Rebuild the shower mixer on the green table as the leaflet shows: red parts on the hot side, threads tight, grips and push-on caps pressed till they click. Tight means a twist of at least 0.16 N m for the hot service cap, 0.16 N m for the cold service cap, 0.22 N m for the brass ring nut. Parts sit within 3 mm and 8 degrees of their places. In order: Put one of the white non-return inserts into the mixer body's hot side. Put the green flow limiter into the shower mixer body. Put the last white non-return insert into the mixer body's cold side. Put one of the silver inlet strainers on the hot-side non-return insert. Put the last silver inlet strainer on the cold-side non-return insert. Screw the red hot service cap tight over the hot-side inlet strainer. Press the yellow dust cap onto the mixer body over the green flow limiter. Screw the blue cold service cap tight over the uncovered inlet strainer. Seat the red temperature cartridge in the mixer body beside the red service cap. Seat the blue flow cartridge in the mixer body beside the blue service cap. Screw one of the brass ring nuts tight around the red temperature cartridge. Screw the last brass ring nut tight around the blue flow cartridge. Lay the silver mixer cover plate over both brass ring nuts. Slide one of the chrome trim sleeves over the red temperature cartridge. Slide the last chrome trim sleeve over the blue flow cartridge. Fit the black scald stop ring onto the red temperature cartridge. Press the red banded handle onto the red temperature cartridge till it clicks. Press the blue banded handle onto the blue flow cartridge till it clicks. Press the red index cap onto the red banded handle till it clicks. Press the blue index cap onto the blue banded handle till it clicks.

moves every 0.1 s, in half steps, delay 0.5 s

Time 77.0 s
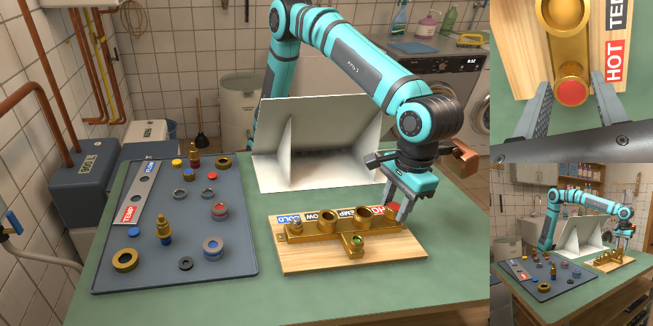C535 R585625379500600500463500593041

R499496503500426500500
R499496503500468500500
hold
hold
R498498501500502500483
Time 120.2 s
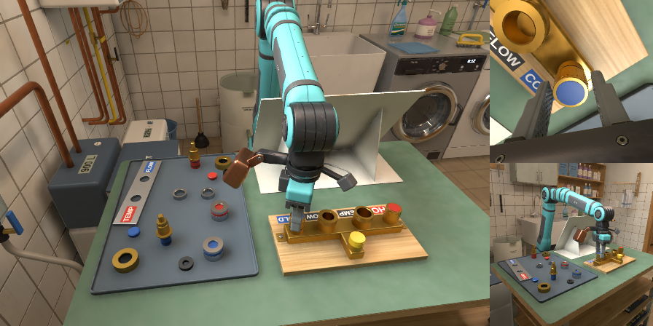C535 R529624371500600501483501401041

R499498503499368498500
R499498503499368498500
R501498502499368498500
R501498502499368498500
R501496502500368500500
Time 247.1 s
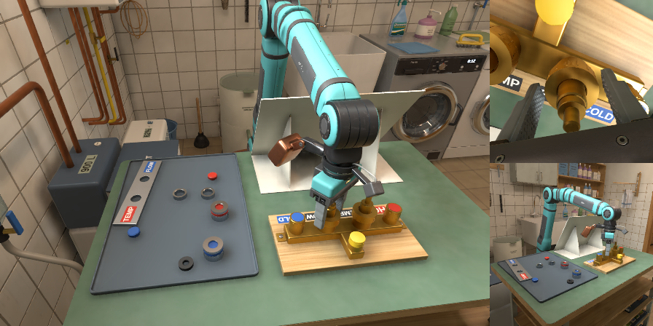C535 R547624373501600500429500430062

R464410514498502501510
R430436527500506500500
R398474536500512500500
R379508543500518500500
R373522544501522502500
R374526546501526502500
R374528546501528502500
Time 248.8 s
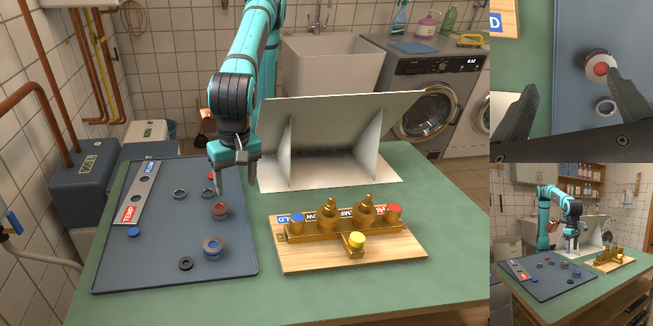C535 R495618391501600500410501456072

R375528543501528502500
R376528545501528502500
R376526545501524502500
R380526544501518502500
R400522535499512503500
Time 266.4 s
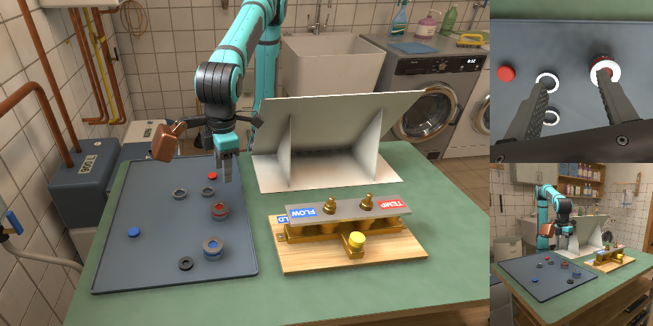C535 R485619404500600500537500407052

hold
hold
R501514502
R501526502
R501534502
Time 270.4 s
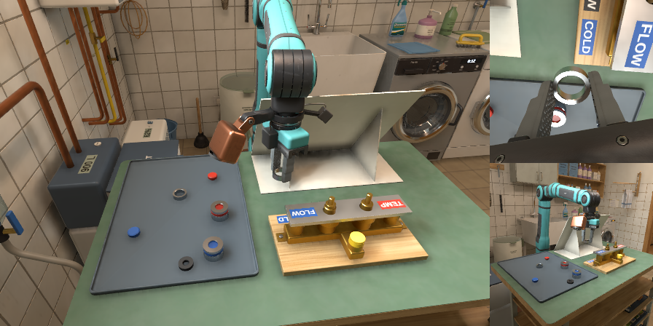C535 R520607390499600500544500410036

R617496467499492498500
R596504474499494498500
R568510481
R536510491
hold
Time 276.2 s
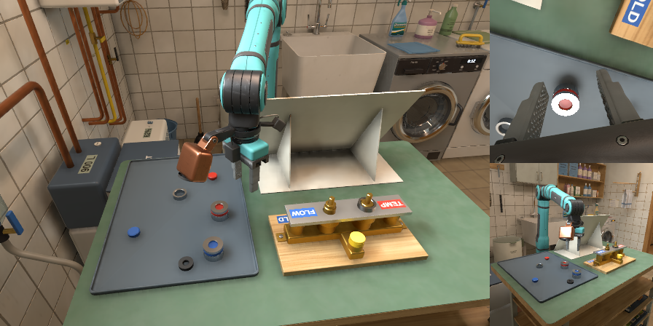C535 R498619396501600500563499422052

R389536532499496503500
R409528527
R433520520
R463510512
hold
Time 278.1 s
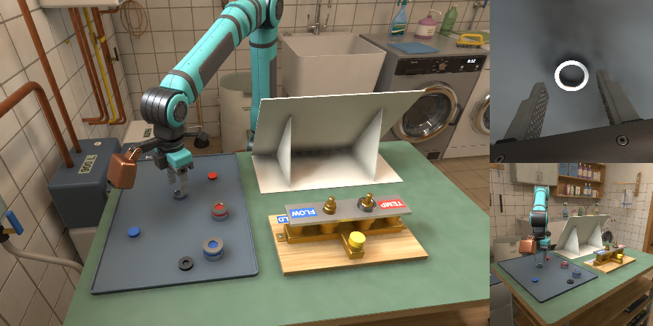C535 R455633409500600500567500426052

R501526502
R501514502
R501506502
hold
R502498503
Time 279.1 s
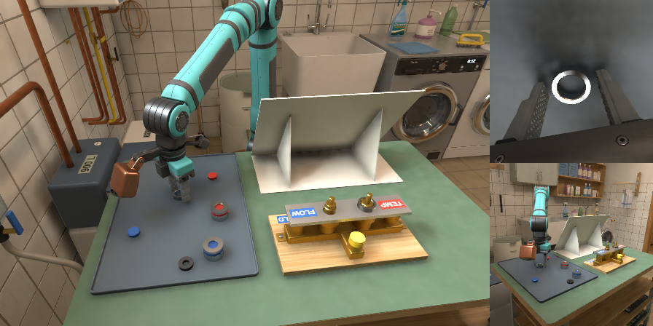C535 R455640409500600500567500426052

R503498501500500500494
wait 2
R514482496
R533466490
R568450477500498500500
R596446465500496500500
R612448458500494500500
R618450457500494500500
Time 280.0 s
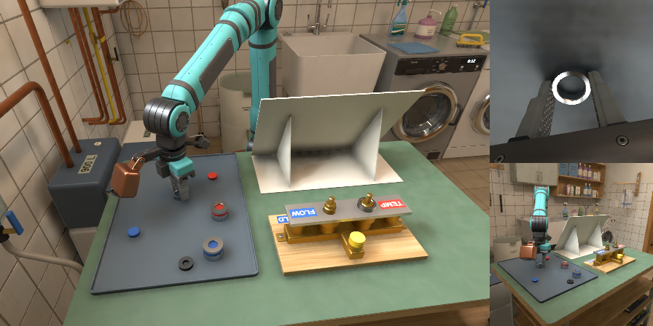C535 R455640409500600500567500426037

R620448456499494498500
R622448455499494498500
R622448455499494498500
R622450455499494498500
R622450455499492498500
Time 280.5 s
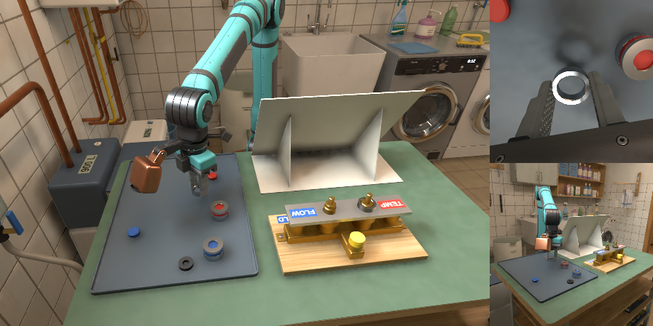C535 R472630402500600500569501428037

R622450455499492498500
R622450455500492500500
R622450455499494498500
R622450455501494497500
R620452456501494497500
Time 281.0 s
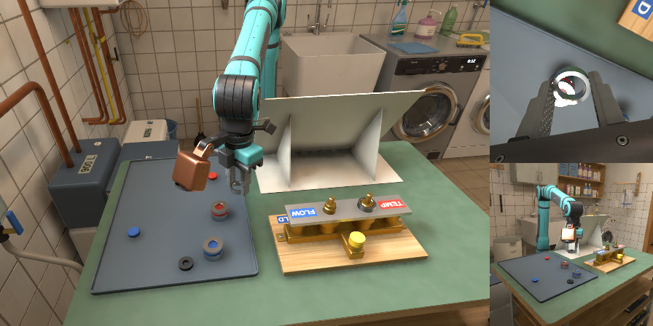C535 R499619392499600500573500431037

R620456456499494498500
R617466458500494500500
R594488466
R565508476
R532516488
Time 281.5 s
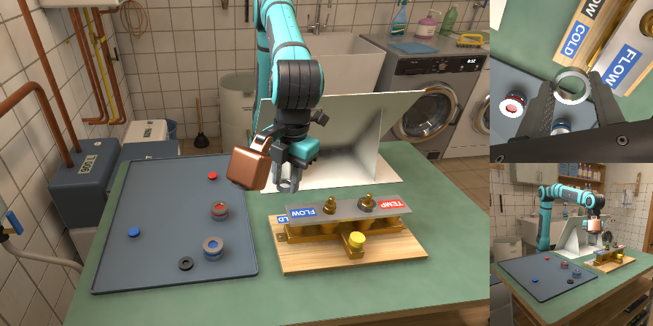C535 R523610383499600500576500435037

hold
hold
hold
hold
hold
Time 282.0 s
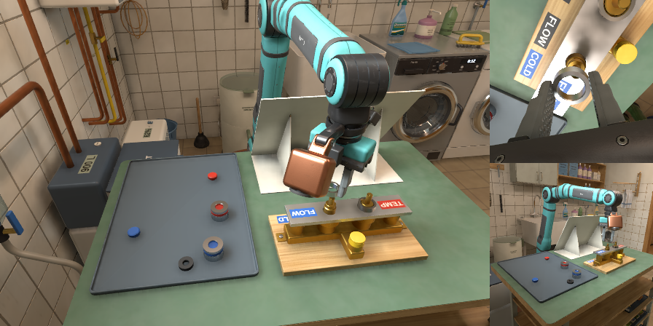C535 R546605374499600500578501438037

hold
R498496501
hold
hold
R499498503
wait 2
R499506503
R499514503
R499530503499500498500
R499540503
R499544503
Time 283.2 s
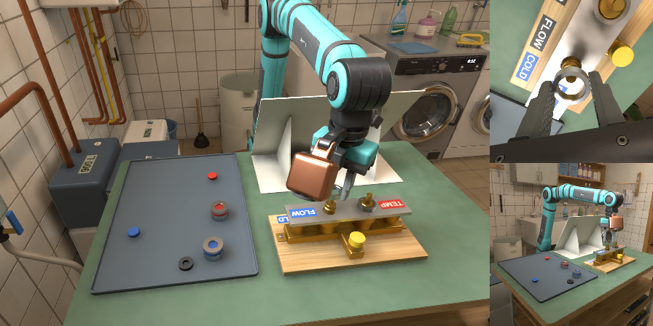C535 R547606373500600500578500438036

R498538501
R498530501
R498522501
R501512502
hold
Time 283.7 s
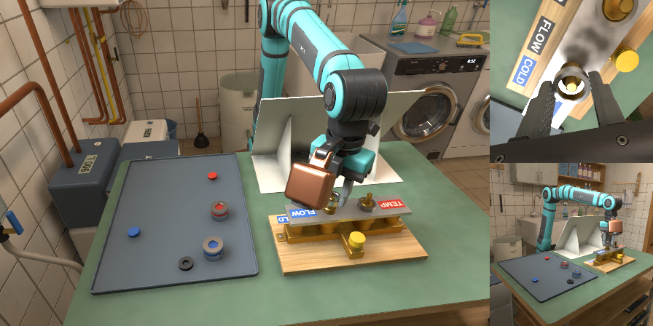C535 R547612373500600500578500438036

hold
R499498503
hold
R499498503500500500511
hold
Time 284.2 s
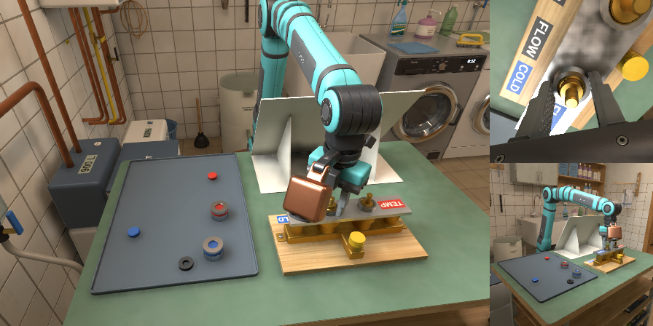C535 R546618373500600500578500438037

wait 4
R499476503
R496452500
R479428496
R457422490
R423442482500498500500
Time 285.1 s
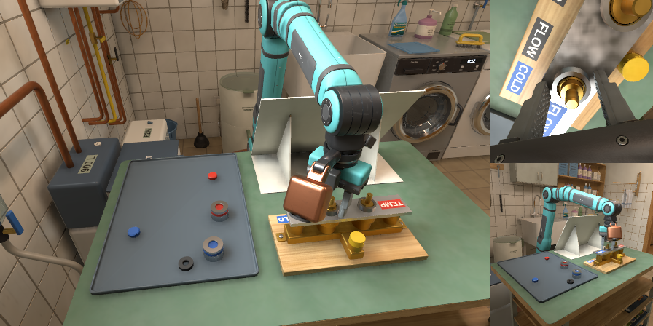C535 R546618373500600500578500438047

R395470475501496502500
R381496470501494502500
R378506469500494500500
R377508472500494500500
R377508472498494501500
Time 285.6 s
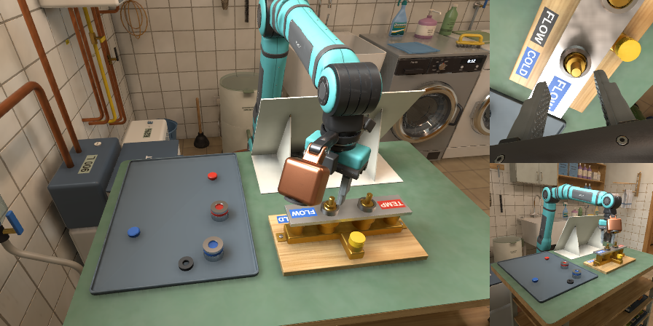C535 R544608373500600500578500438047

R376510470499492503500
R378510469498492501500
R378510469500494500500
R379512471500494500500
R379514471499494503500
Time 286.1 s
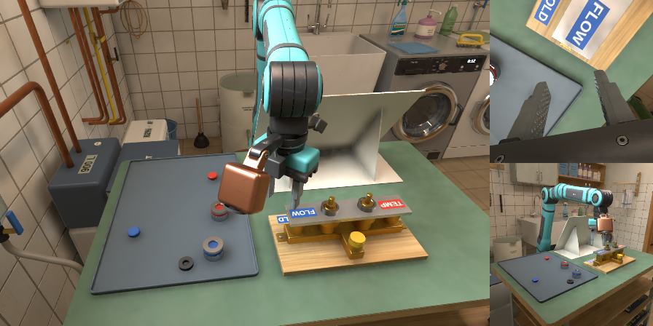C535 R516606366501600500581500441047

R383524473499494503500
R395544475499494503500
R414570479
R446594487
R472604495
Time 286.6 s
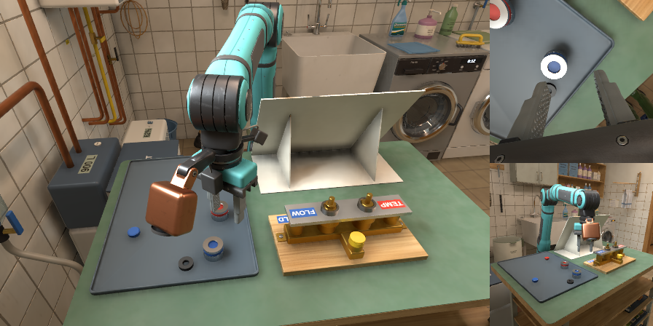C535 R492608359501600500584499445047

R493590500
R499566503
R501538502
hold
hold
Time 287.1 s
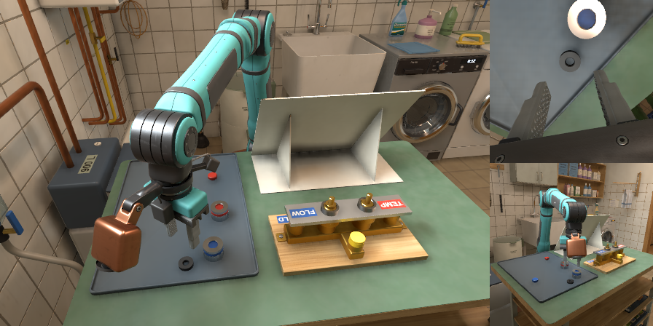C535 R469623353500600500586500448047

hold
hold
hold
R504496502
hold
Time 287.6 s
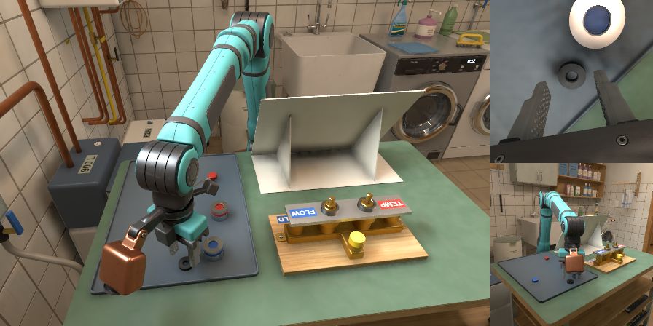C535 R469634353500600500586500448047

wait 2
R501508502
R501520502
R501528502
R501524502
R501514502
R502506503
hold
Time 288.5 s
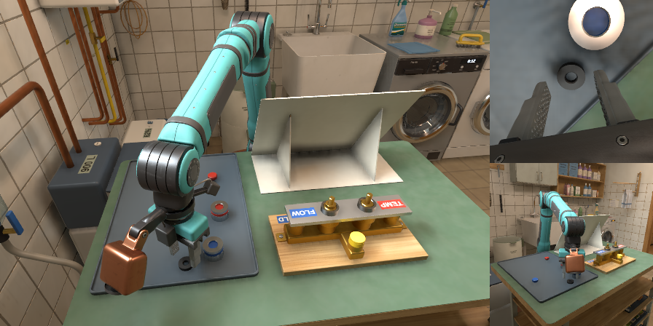C535 R469635353500600500586500448047

hold
hold
R501496502500498500479
hold
hold
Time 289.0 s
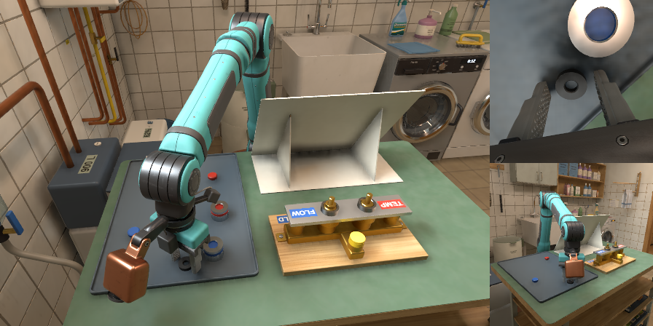C535 R469640353500600500586500448047

R501498502
hold
R501498502500502500493
R501498502500502500504
hold
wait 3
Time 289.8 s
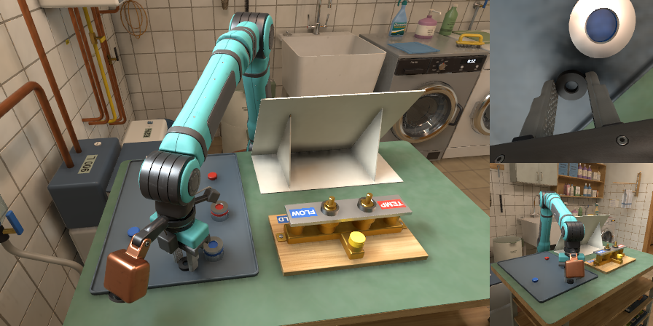C535 R469640353500600500586500449031

R503474501
R503448501
R504410502
R505388504
R520376507
R544382512
R576406519500498500500
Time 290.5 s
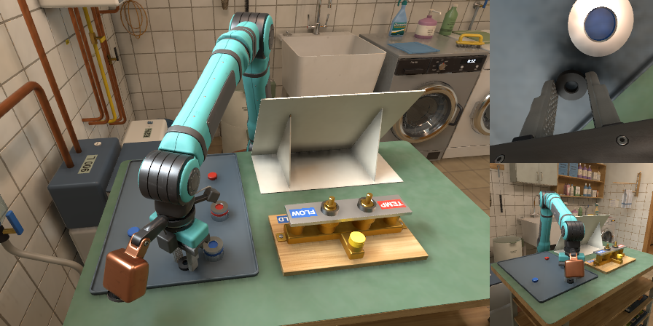C535 R469639353500600500586500448031

R603434526500496500500
R619462530500494500500
R627476532500494500500
R627486532499494498500
R627488532499494498500
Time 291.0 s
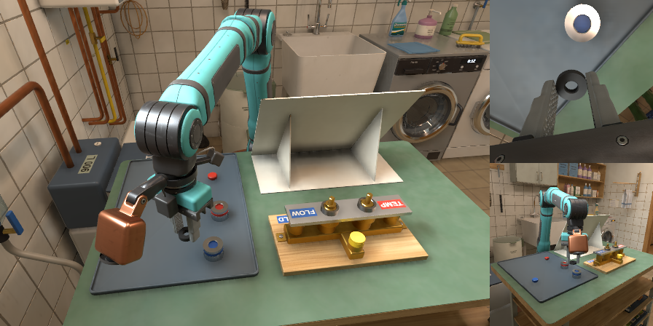C535 R473615354500600500586500448031

R627490532501494497500
R629488531502494499500
R629488531500494500500
R629488531500494500500
R628488534499494498500
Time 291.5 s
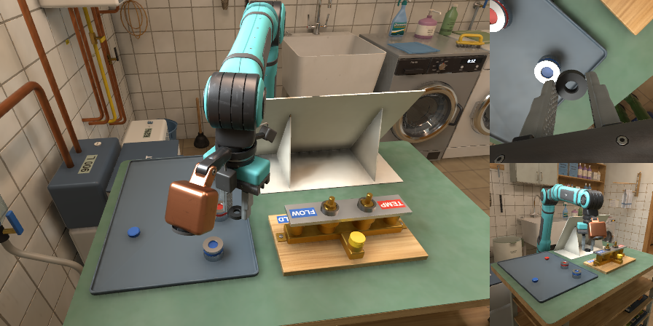C535 R497608360499600500587501451031

R627490532501494497500
R627490532501494497500
R626488531499494498500
R626490531499494498500
R621496529
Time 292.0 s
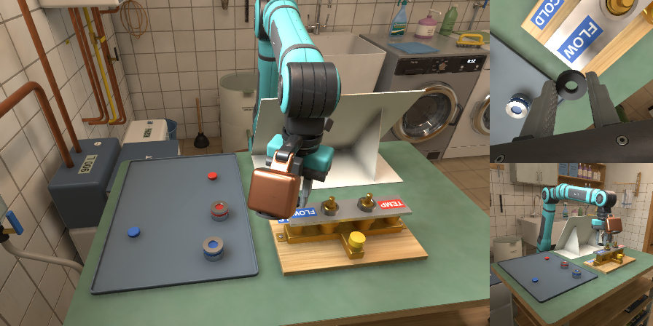C535 R528605367499600500590501456031

R597506524
R568512518
R537510511
hold
hold
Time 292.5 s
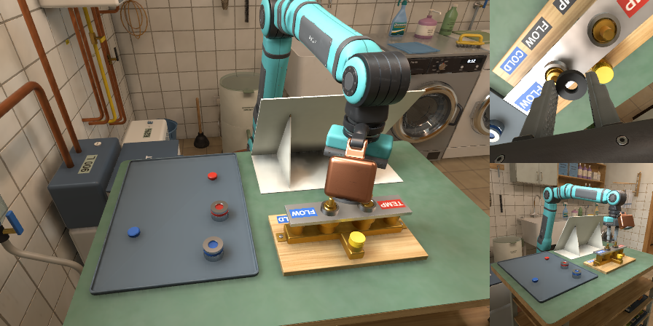C535 R556604374500600500592500460031

hold
hold
hold
R497498502
hold
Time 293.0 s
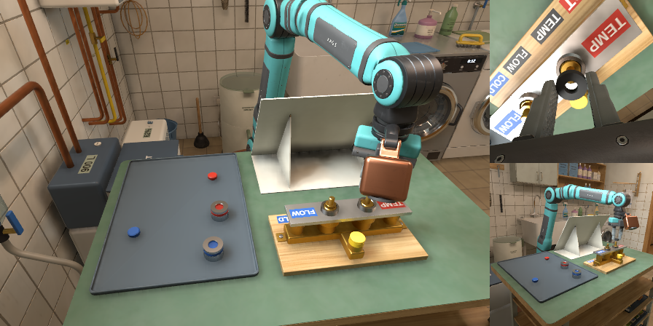C535 R568606376500600500592500461031

hold
R498498501
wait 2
R499504503
R499514503
R499524503
R500530500
R498530501
R499526503
R499520503
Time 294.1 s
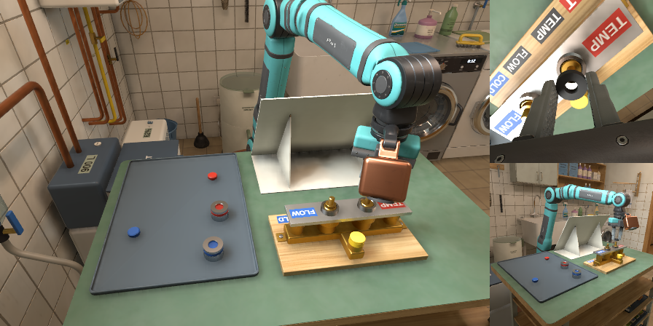C535 R567606376500600500592500461031

R499512503
R498508501
hold
hold
R499498503500498500510
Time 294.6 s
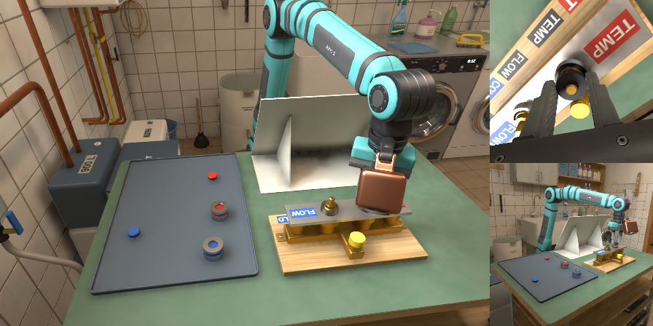C535 R567613376500600500592500461031

hold
hold
hold
hold
hold
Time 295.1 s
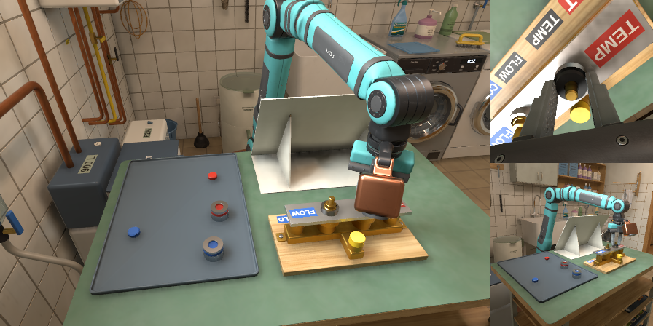C535 R567615376500600500592500461031

R498472501
R497446502
R489410504
R473396506500500500517
R440418512
R403458517500498500500
R380506521500496500500
